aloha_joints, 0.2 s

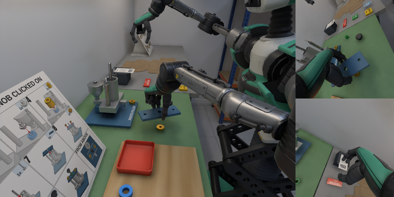R joints 123 51 -85 96 -102 85 -133, 590 -212 272, 0 0 -100, 100 -5 0, 42, tips 15 18 124, 24 75 125, 6 76 125, -10 40 66, -22 39 59. L joints 114 72 -103 130 92 -48 -1, 431 127 82, 3 -2 -100, -52 85 -3, 51, tips 15 -14 124, 23 -80 125, 6 -80 125, -10 -43 56, -22 -42 51. Torso joints 181. Base. Camera 358 685 422, 19 -87 -46, -98 -22 2
[1.987, 1.256, -1.790, 2.274, 1.610, -0.835, -0.021, 0.53, 0.015, -0.014, 0.124, 0.023, -0.080, 0.125, 0.006, -0.080, 0.125, -0.010, -0.043, 0.056, -0.022, -0.042, 0.051, 2.140, 0.898, -1.475, 1.681, -1.786, 1.486, -2.315, 0.44, 0.015, 0.018, 0.124, 0.024, 0.075, 0.125, 0.006, 0.076, 0.125, -0.010, 0.040, 0.066, -0.022, 0.039, 0.059, 0.181, 0.000, 0.000, 0.000]

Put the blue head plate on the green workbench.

[1.931, 1.264, -1.852, 2.284, 1.521, -0.759, -0.023, 0.37, 0.016, -0.037, 0.120, 0.022, -0.068, 0.124, 0.006, -0.069, 0.123, -0.010, -0.043, 0.056, -0.022, -0.042, 0.051, 2.140, 0.897, -1.475, 1.679, -1.785, 1.487, -2.316, 0.44, 0.015, 0.018, 0.124, 0.024, 0.076, 0.125, 0.006, 0.076, 0.125, -0.010, 0.041, 0.066, -0.021, 0.039, 0.059, 0.180, 0.000, 0.000, 0.000]
